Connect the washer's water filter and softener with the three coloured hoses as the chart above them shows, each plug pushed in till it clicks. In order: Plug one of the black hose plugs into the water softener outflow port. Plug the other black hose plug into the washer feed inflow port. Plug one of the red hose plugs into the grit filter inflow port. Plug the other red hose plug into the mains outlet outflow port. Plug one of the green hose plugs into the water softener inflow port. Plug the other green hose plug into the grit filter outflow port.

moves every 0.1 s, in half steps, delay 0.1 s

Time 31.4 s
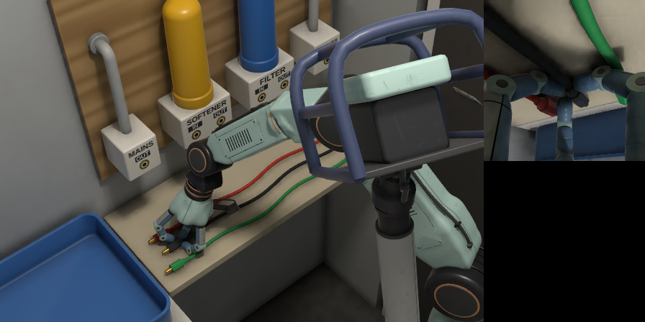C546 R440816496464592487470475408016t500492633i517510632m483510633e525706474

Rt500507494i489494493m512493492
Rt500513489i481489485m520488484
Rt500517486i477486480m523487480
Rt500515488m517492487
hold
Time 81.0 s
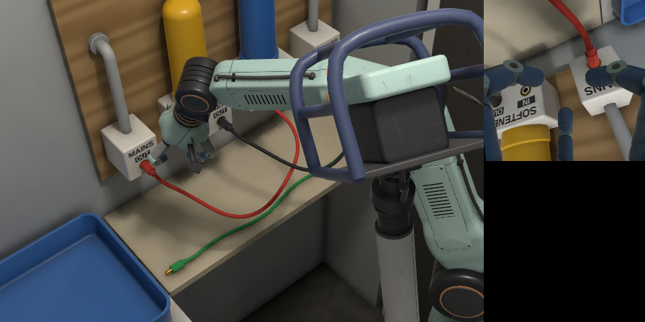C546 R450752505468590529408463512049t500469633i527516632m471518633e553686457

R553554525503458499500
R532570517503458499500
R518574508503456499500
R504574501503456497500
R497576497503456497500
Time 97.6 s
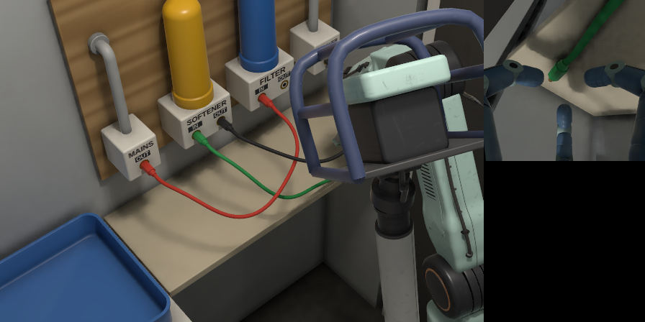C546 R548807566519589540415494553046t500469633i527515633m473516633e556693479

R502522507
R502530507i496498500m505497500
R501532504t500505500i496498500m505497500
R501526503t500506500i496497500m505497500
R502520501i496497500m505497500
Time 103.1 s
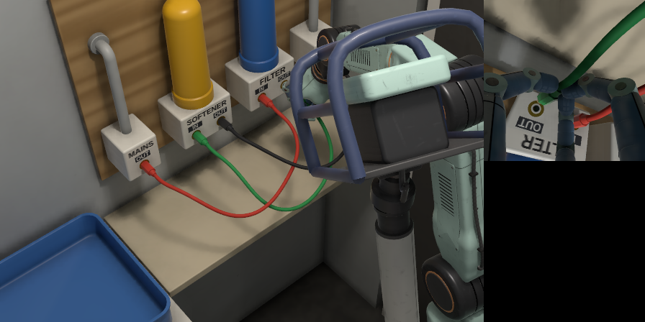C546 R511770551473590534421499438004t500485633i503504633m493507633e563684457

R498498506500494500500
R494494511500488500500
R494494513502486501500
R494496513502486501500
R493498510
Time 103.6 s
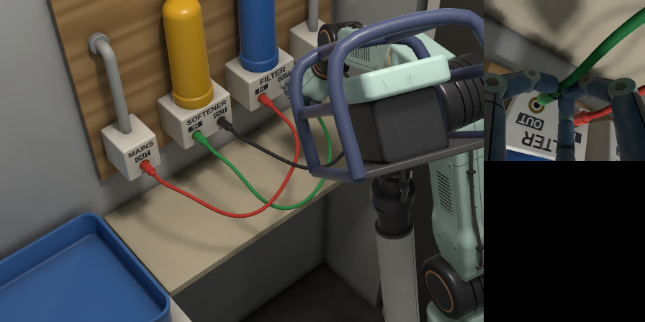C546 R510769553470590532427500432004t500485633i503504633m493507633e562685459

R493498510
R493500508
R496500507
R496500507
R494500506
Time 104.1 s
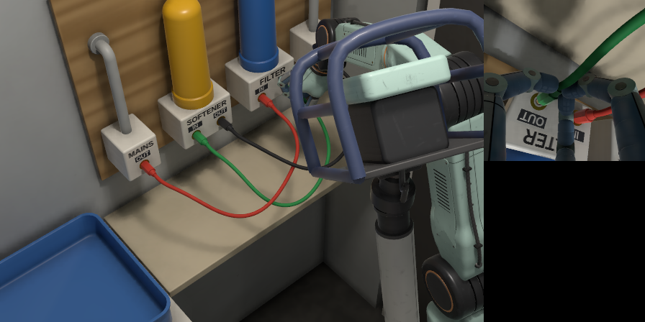C546 R508769556469590532428500430004t500485633i503504633m493507633e561686461

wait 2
Rt500517488i482487480m519487481
R499500502t500519486i480486477m521485478
Rt500521485i478485475m522484476
R496500505
R493500508
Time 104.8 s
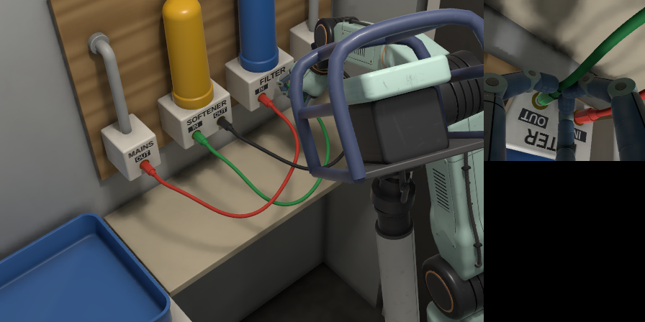C546 R507769557469590532428500430004t500485633i503504633m493507633e561686462

R493500510i478485474
R490500511
R490498511
R489500513
R487500515
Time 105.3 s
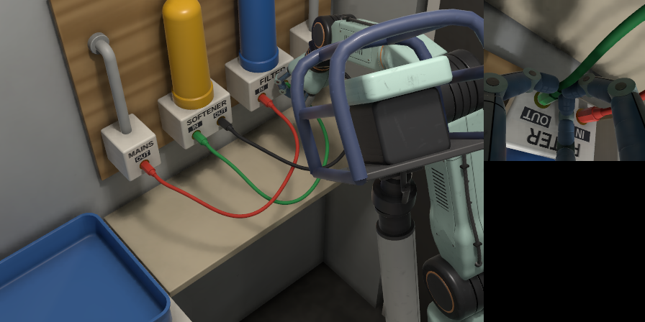C546 R506769558469590532428500431004t500485633i503504633m493507633e560687464

R486500517
R486502517500498500500
R497502501500500500500
R497502501500500500500
Rm522484475
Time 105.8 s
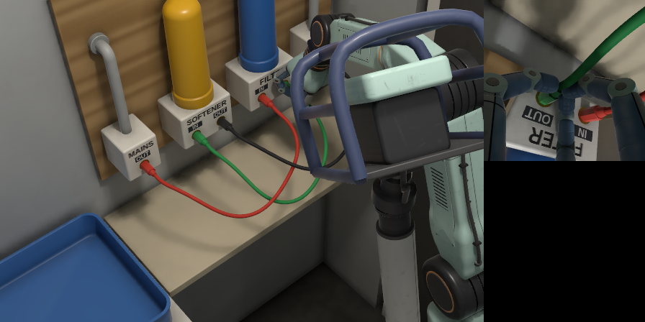C546 R506769559469590531428500431004t500485633i503504633m493507633e560687464

hold
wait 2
R501502498
R502502494
Rt500519486i479486477m521485478
Rt500520485i479485476m522485477
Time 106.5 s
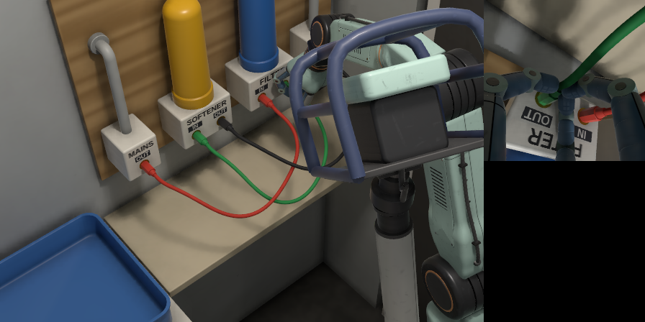C546 R506769559469590532428500430004t500485633i503504633m493506633e560687464

Ri478485474m523484475
hold
Ri478485475m522485476
R501500496t500512494i488491488m513490489
R501500498t500492508i512504507m491503507
Rt500474512i532516512m472513512
R501500498t500472511i537518512m470514511
R503494497t500480504i529515506m476512506
R504488495t500494501i511506501m489506502
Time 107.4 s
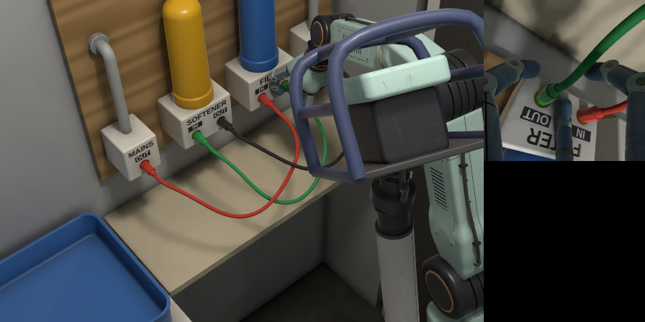C546 R506768558469590531428500430064t500458645i536521646m470519645e561686463

R504478495i502501500m490504501
R504468493500500500500i499499500
R508458488m494502500
R514452482m497501500
R521448467i499500500m501499500
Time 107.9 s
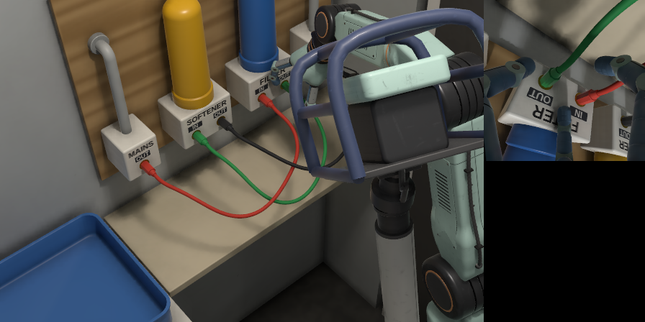C546 R508759555469590532428500430073t500457646i538522646m460523646e563685458

R525444454m503499500
R532444441m503499500
R535448431
R536456428
R535464425
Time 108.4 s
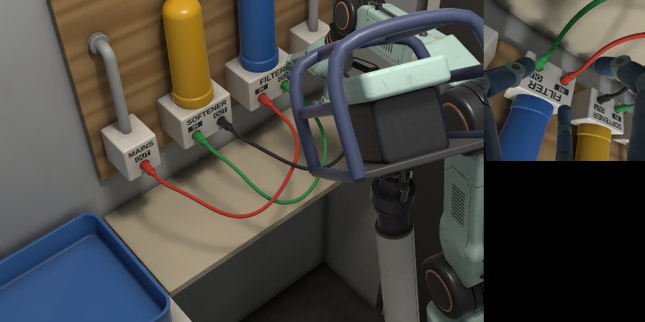C546 R517745538469589532428500430070t500457646i537522646m462522646e571681439

R530474434
R527478443
R520484456
R515490467
R507496483
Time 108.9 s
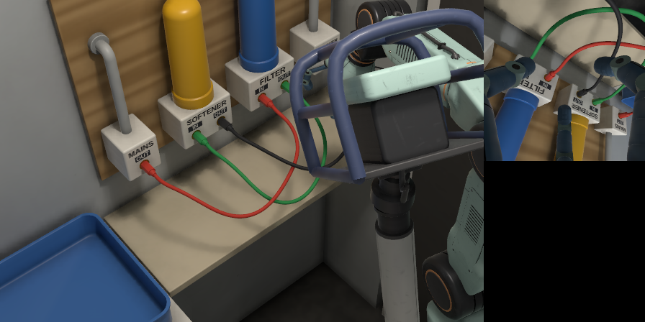C546 R524739524469589532428500430070t500457646i537522646m462522646e577682424

R504500495
hold
hold
hold
hold
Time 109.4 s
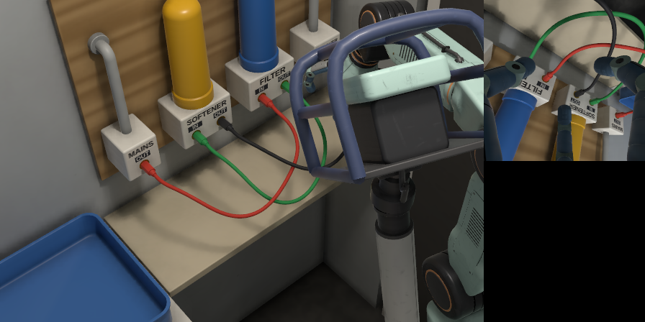C546 R524739523469590532428500430070t500457646i537522646m462522646e577682424

hold
hold
hold
hold
hold
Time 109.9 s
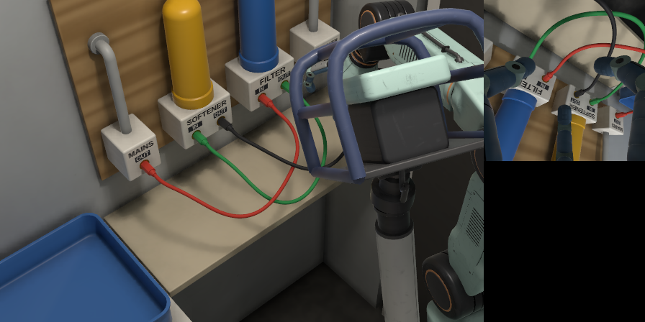C546 R524739523469590531428500430070t500457646i537522646m462522646e577682424

done
